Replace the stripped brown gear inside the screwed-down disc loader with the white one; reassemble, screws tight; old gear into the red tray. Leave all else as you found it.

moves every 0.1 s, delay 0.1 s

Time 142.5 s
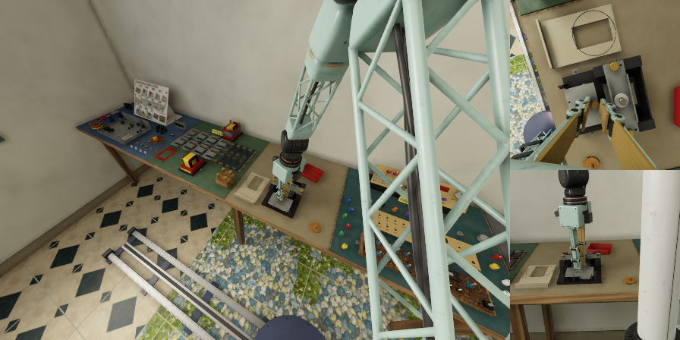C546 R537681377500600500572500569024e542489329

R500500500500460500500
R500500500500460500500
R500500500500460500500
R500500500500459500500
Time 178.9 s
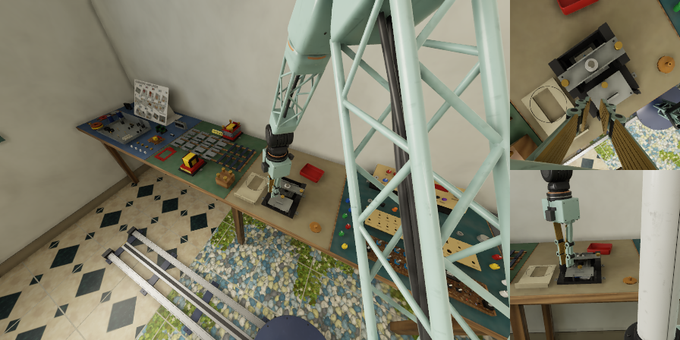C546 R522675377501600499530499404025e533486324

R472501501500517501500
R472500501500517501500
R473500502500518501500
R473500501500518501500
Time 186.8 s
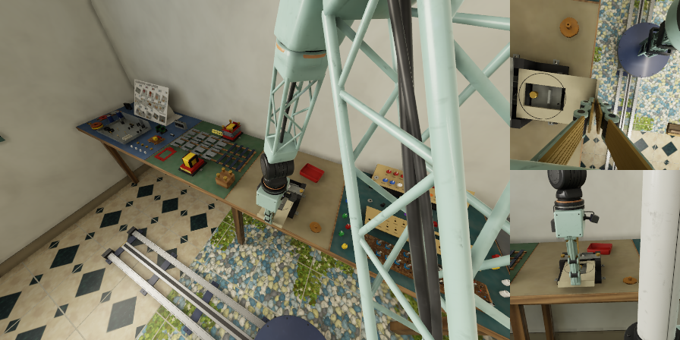C546 R518678341500600500452500412005e525478314

R505500509
R511500519500499500500
R515500527
R516500531
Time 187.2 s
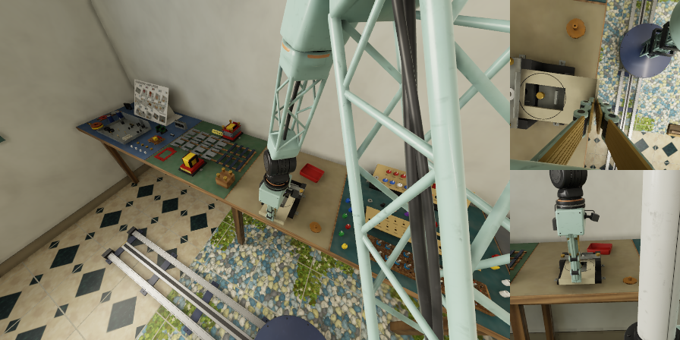C546 R521678346499600499453499412005e528479316

R516500530
R514500526
R510500517
R506500510
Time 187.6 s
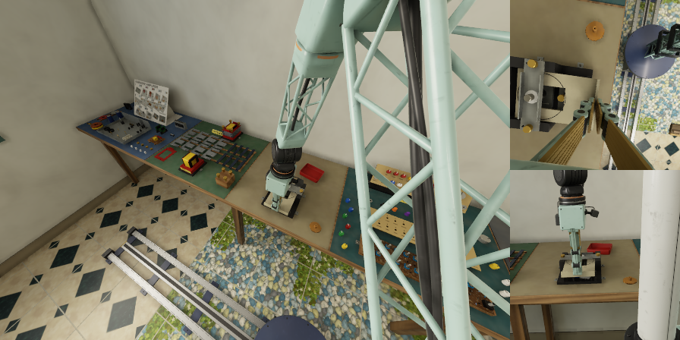C546 R527678358499600498453498412005e534481320

R503500506
hold
R500500502
hold
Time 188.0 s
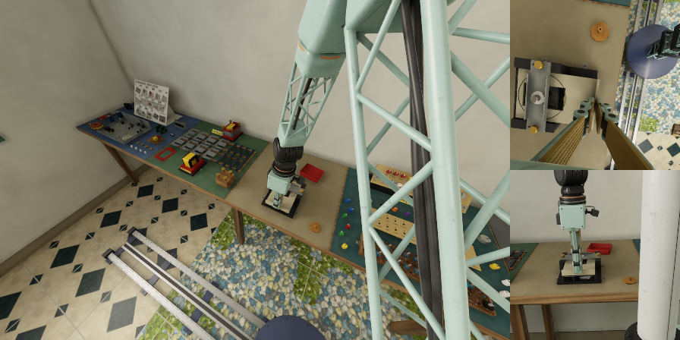C546 R528678360500600499453499412005e535482321

hold
R500500500
hold
R500500500500500500500
hold
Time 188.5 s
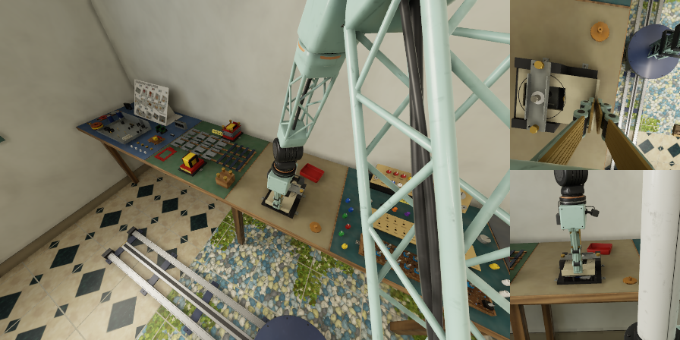C546 R528678360500600500453500412005e535482321

R500500500499500500516
R500500500500500500500
hold
hold
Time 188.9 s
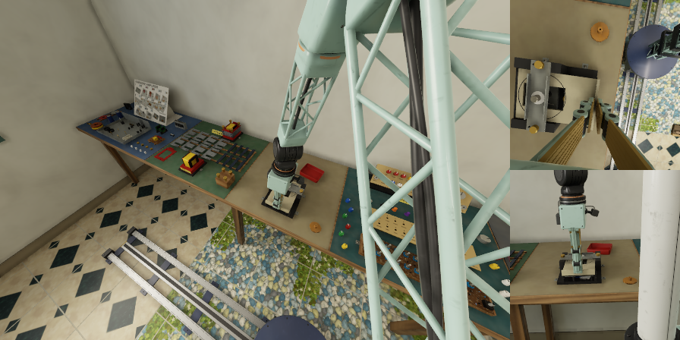C546 R528678360499600499453499412011e535482321

hold
hold
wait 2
R501493501501500500500
R502487501
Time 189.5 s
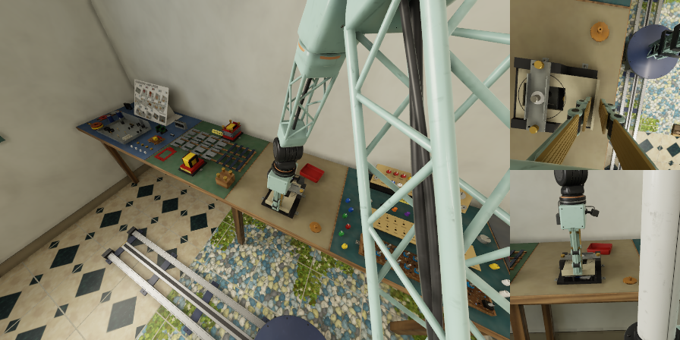C546 R528677360499600499453499412022e535482321

R506484498
R512487495500500500504
R524492488
R535498483
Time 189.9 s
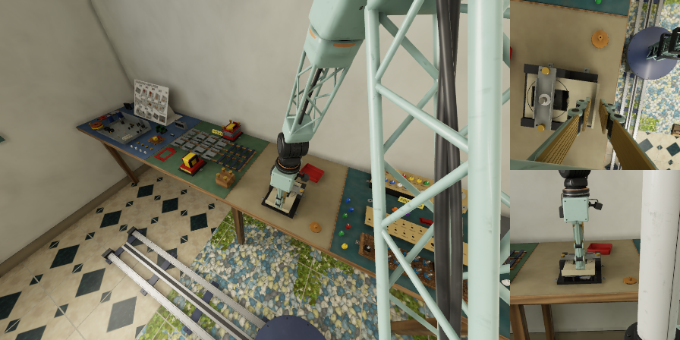C546 R532671359499600500453500412025e538477316

R543500480
R547500478
R549500477
R549501477
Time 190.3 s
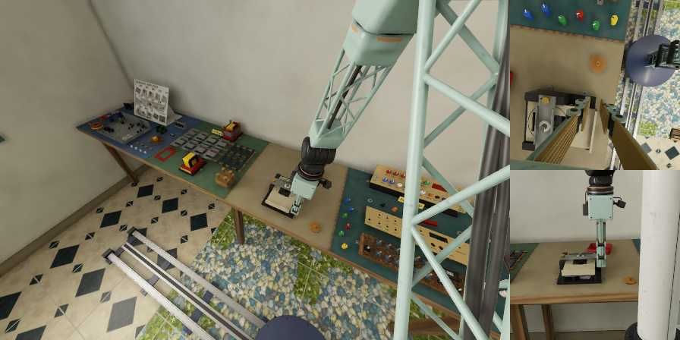C546 R551671350498600501453500412026e551474314

R548501477499500498500
R545502478
R536509482
R525517487
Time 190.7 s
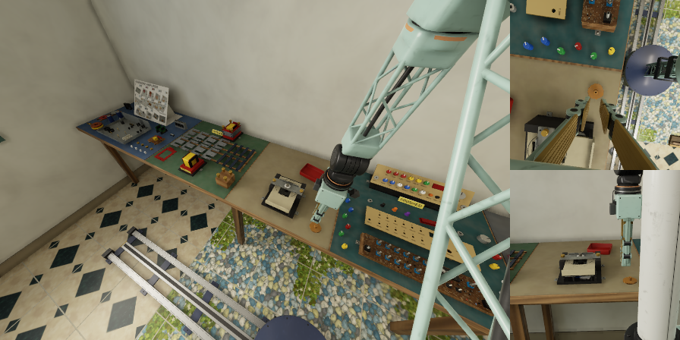C546 R572672341498600501453500412026e567473311

R513520494
R505518498
R501511500
hold
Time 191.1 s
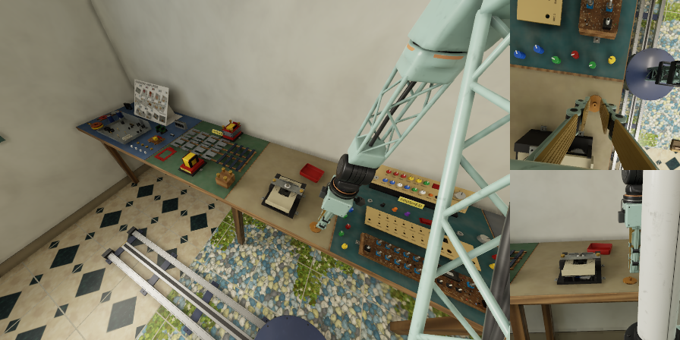C546 R577680338499600500453500412026e574478316

hold
hold
R494504503
R489508506
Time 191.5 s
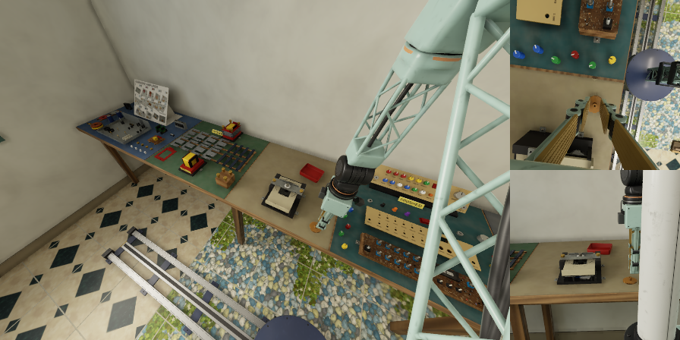C546 R577680338500600500453500412026e573479318

R492517505
R498522501
R500518500
R500508500
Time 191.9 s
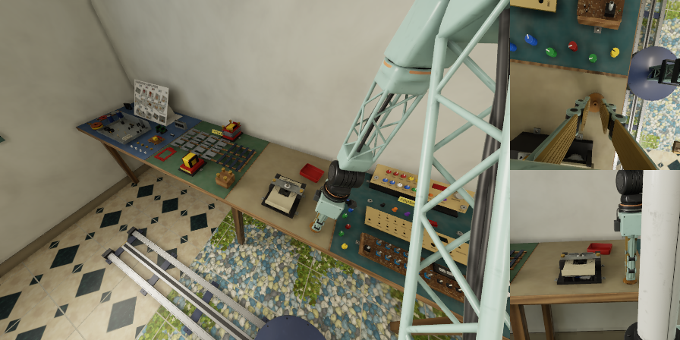C546 R574688339500600499453499412026e571485324

R500502500
R500501500
hold
R500500500500500500483
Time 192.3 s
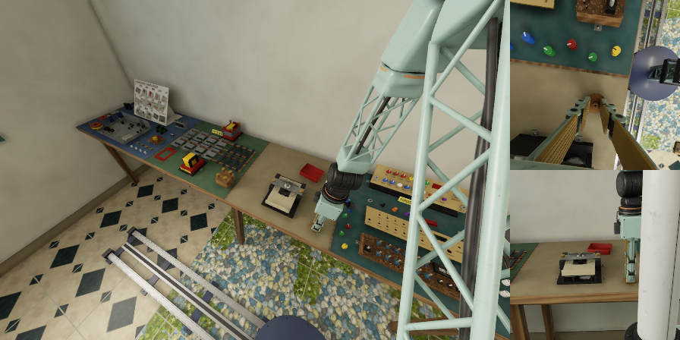C546 R574689339500600500453500412026e572487326

hold
hold
hold
hold
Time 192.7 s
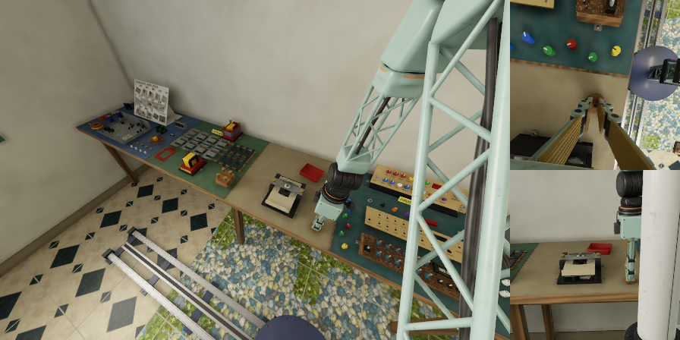C546 R574689339500600500453500412013e572487327

hold
R500499500500500500495
hold
R500500500
hold
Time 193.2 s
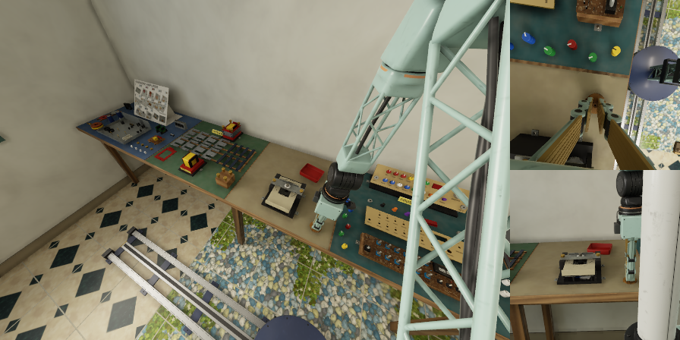C546 R574689339500600500453500412013e572487326

hold
R500491501
R501483503
R502478510
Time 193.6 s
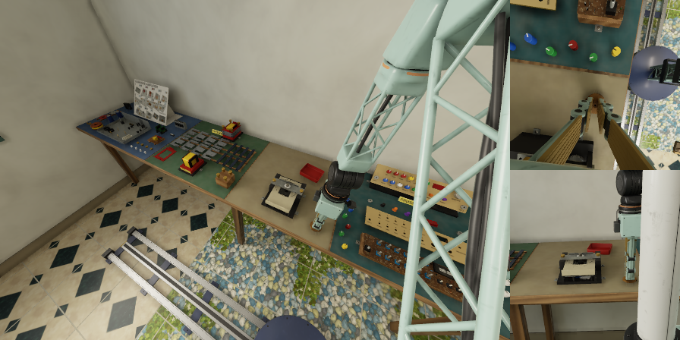C546 R574686340500600500453500412013e572486325

R504479521
R506486534
R508494545
R509500551
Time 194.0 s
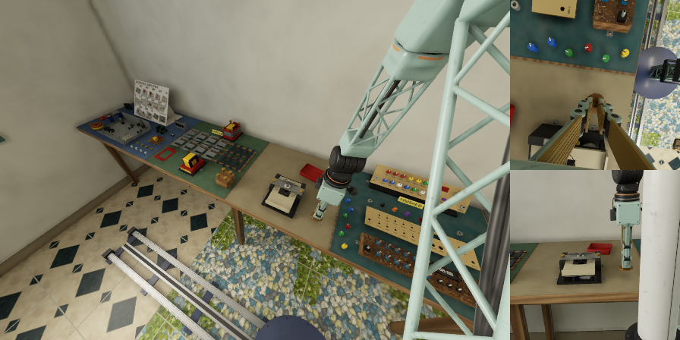C546 R576679351500600499453499412013e571480320

R510500552
R510501552
R510501552
R510500552
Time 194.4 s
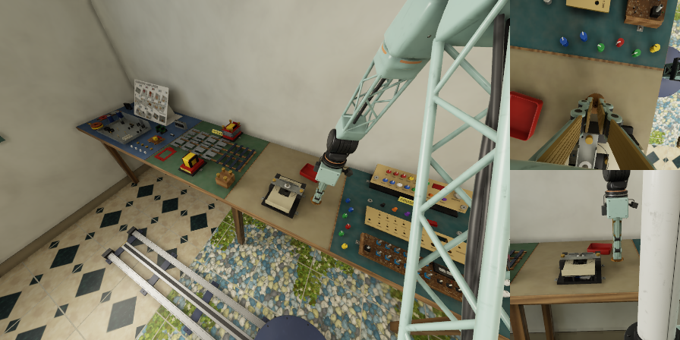C546 R580679374499600497453497412013e572486326

R510500552
R509501552
R509501553
R510501552
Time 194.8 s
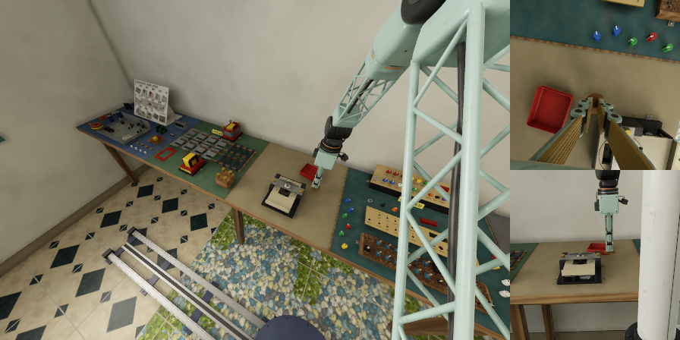C546 R584679397499600497453497412013e574494333

R510500551
R509501549
R508501543
R506501532
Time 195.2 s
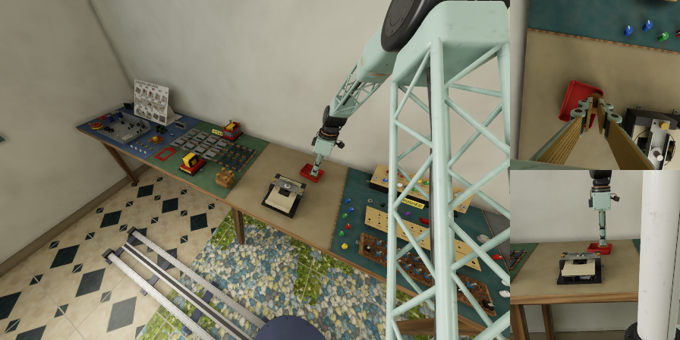C546 R588679419499600497453497412013e575505341

R504501522
R502501510
hold
hold
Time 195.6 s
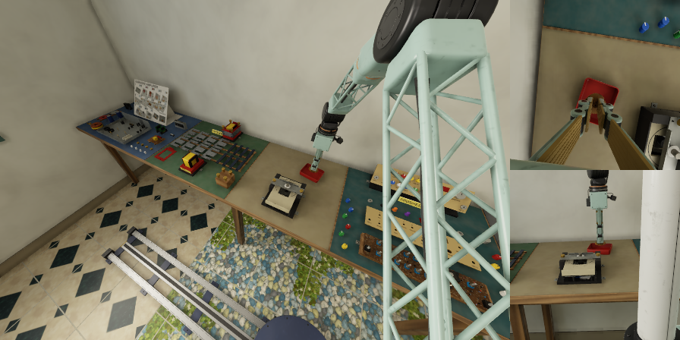C546 R589679427500600499453499412013e576510345

R500500500501500500500
hold
R499500500
R497502499
R496509499
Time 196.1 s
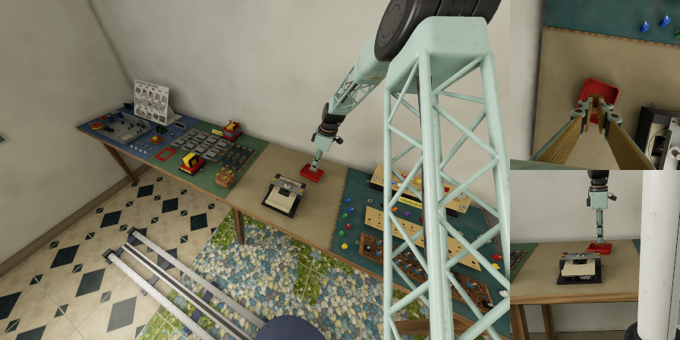C546 R589679427500600500453500412013e576510345

R498520500
R500524501
R500517500
R500507499501501500510
